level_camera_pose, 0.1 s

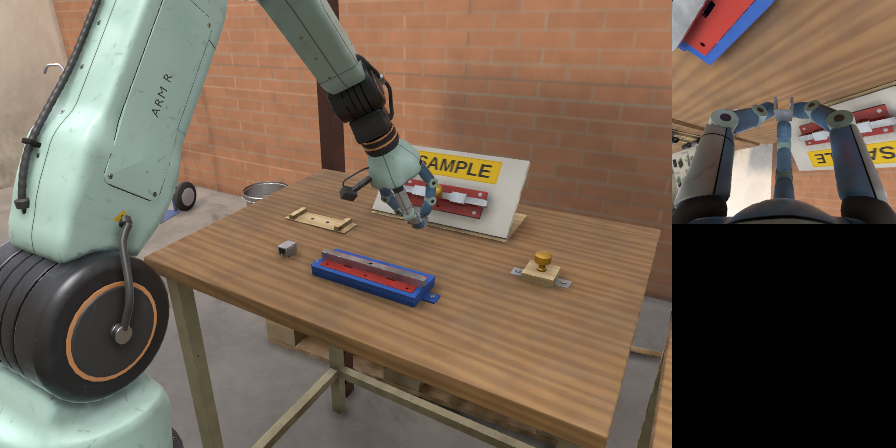R 128 366 819, 42 89 17, 12 -24 96, 18, tips 0 -19 146, 16 9 146, -11 7 144. Base. Camera 456, -2 42 91, 100 5 0
R532592455542589517512476596018t500500500i500500500m500500500 B500500500

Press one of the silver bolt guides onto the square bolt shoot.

R529592450545589505535477591003t500508497i493493496m505496497
